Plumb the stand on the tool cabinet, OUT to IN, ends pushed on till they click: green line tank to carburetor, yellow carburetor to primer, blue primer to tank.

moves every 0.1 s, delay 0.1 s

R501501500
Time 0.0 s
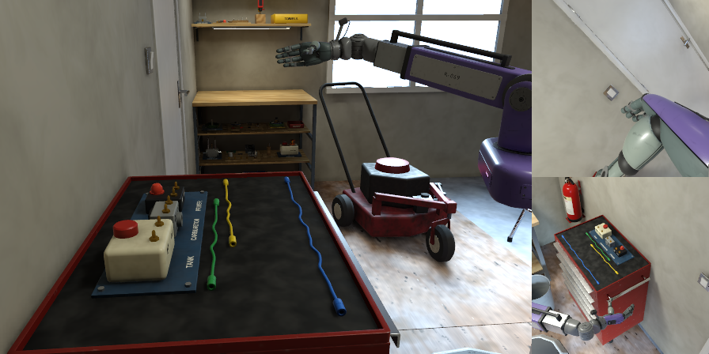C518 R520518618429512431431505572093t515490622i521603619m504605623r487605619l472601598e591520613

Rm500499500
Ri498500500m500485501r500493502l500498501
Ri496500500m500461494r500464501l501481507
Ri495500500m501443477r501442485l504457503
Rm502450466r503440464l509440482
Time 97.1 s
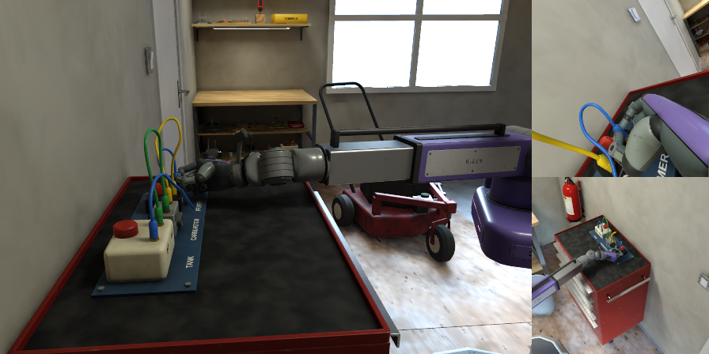C518 R448580483412523459460507591000t520537604i520556603m507533570r492528564l483531556e528572485

R500509500
hold
R501503501
R501500501
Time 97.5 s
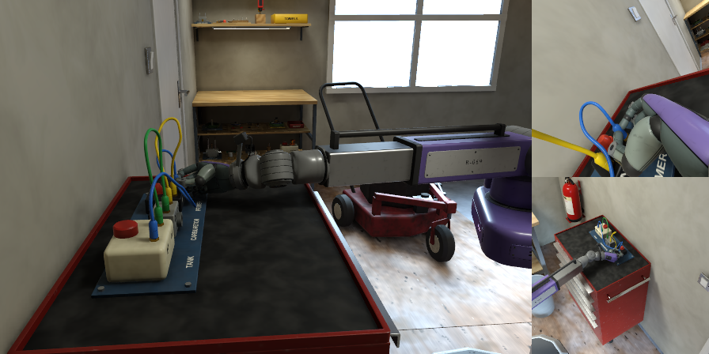C518 R448581483412523459459506591000t520537604i520556603m507533570r492528564l483531556e528573485

R501499500
R501497500
hold
hold
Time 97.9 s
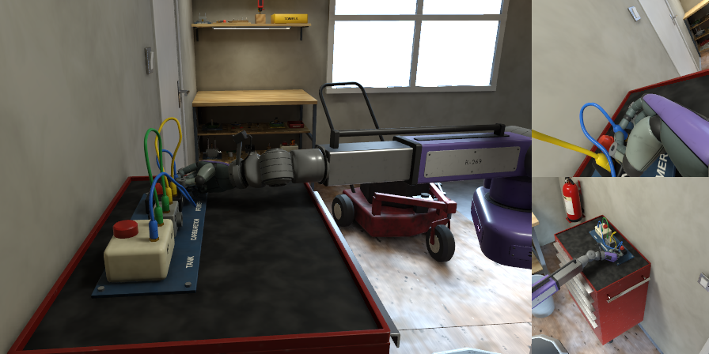C518 R448581483412523459460507591000t518537604i520557603m507533570r492528564l483531556e528572485

hold
R502499501
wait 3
R501498501
hold
hold
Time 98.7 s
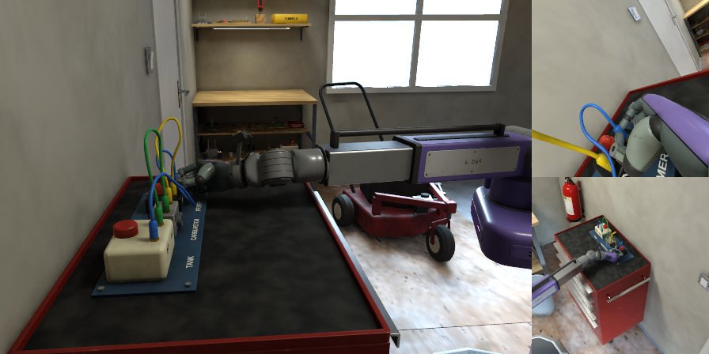C518 R448581483412523459459507591000t518537604i520557603m507533570r492528564l483531556e529572485

hold
hold
hold
R501500501
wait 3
Rt504519486
hold
hold
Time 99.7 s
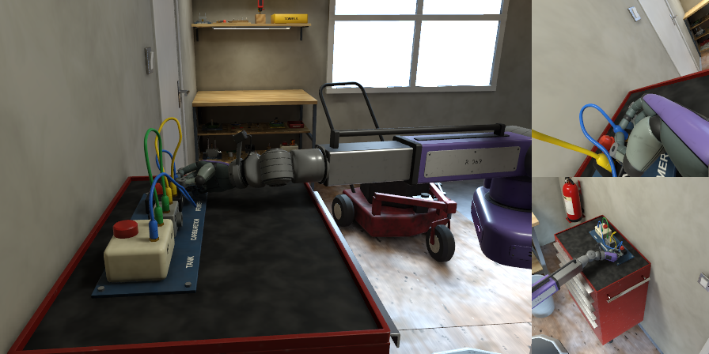C518 R448581483412523459460507591000t518537605i520557603m507533570r492528564l483531556e528572485

hold
Rt503514491i502488492
R501499501t501504498i501496498r500500499
Rt500499500i500501500r500500501
Rr499500500
R501499500t500499499i500501500r500500499
Rt500499499r500500499
Rt500497500i499503500
Rt500493500i498507501m500501506r500500503l499500504
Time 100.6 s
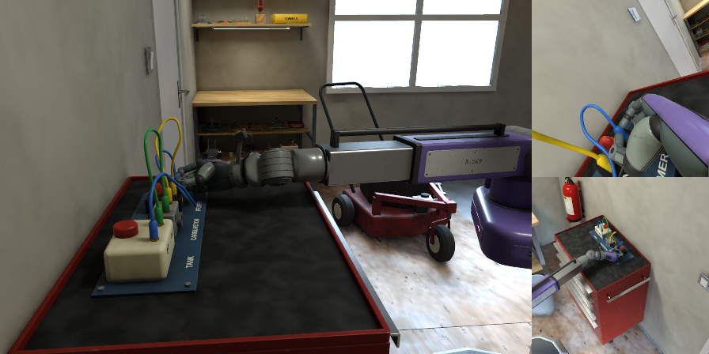C518 R448580483412523459460507591000t518535605i520559604m507533570r492528564l483531556e528572485

Rt500491501i498511502m500502509r499501506l499500505
Rt499490501i498511501m500501507l500501509
Rm500500507r499502508l500500505
Rt499497499m500502508l500500506
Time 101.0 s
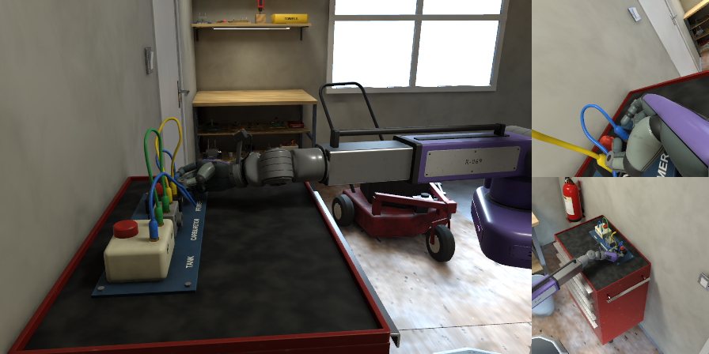C518 R448580483412523459460507591011t518525605i518570605m507534577r492529570l482531562e528572485

Rm500502508r500502504l500500505
Rr500501503l500501502
Rl500501502
Rm500501501l500501502
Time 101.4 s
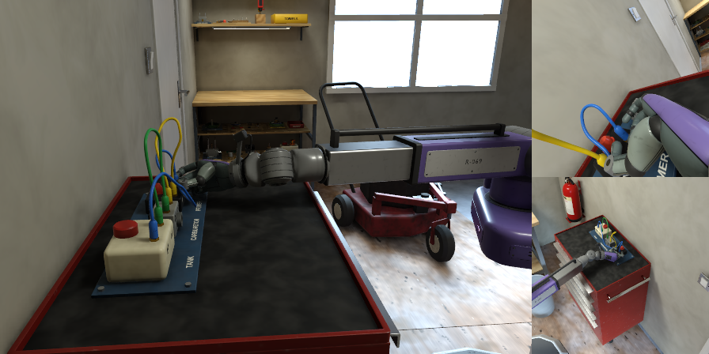C518 R448580483412523459460507591017t517522604i517573605m507535586r491531577l482531568e528572485

R502500501l500501503
R504500502
R507499504
R513497506500500499500
R520493507500500498500
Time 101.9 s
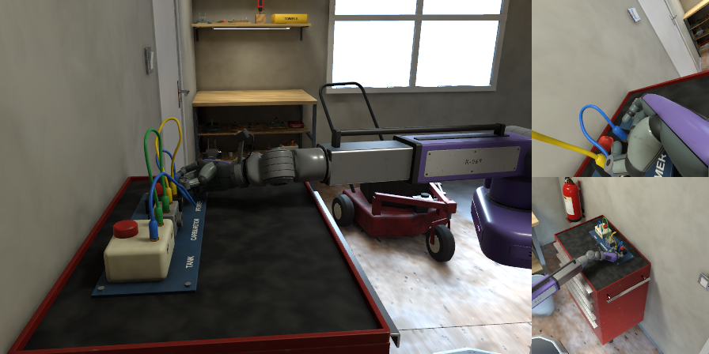C518 R449580483412523459460507591017t517522604i517573605m507536587r491531578l482532570e530572486

R529487508500500495500
R536480509501500490500
R543473508502500485500
R546469505502500482500
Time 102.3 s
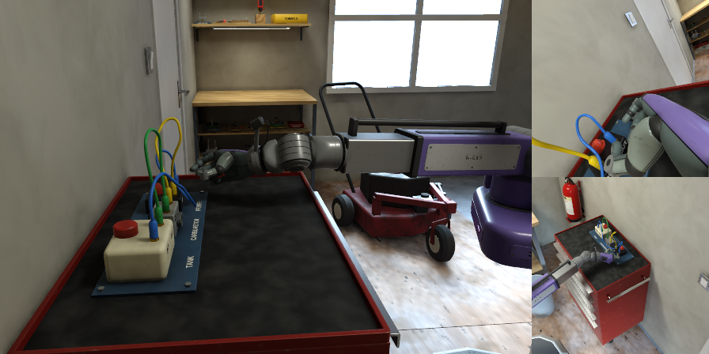C518 R460575487414530460460509591017t517522604i517573605m507536587r491531578l482532570e540564489

R545470503501500482500
R538473503501500484500
R527481503501500488500
R517488502501500492500
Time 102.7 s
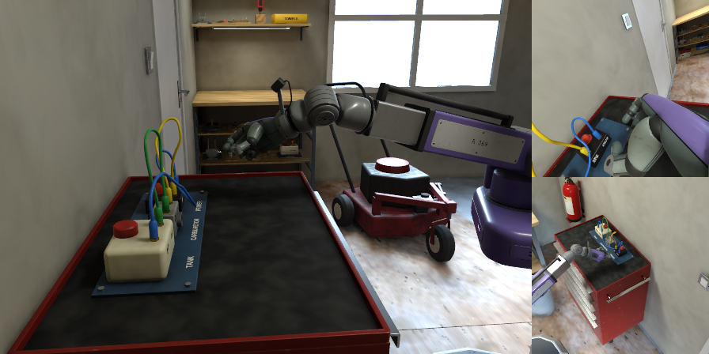C518 R478564488424551461464517592017t517522604i517573605m507536587r491531578l482532570e552544490

R508494501
R503498501
hold
hold
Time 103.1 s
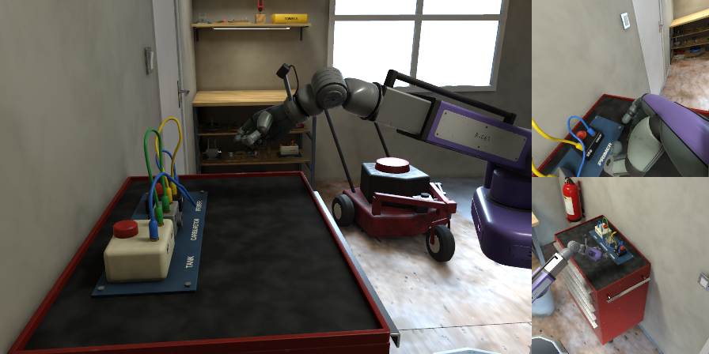C518 R483561489427557461465518592017t517522604i517573605m507536587r491531578l482532570e554539490

hold
hold
hold
hold
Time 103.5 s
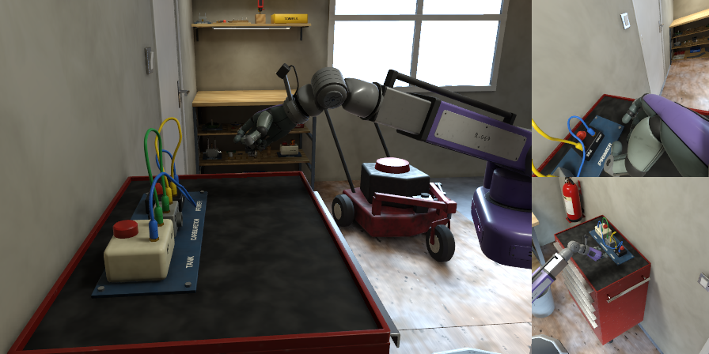C518 R483561489427557461465518592017t517522604i517573605m507536587r491531578l482532570e554539490

hold
hold
hold
hold
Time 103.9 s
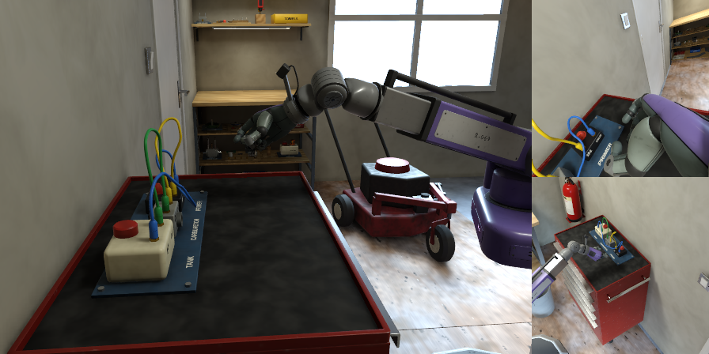C518 R483561489427557461465518592017t517522604i517573605m507536587r491531578l482532570e554539490

done
